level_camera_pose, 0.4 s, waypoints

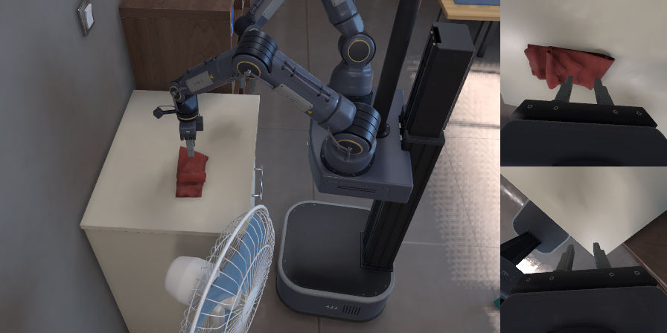R -7 970 1306, 0 100 -1, -72 0 69, 36. L -185 1024 1054, 1 99 -10, -5 10 99, 41. Base. Camera 1323, 0 73 69, 100 0 0
R498742577500600499428500569036 L454756513501599490495510599041 B500500500

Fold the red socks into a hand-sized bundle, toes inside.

R500742580501600500426500567036 L452762521501599488496512599041
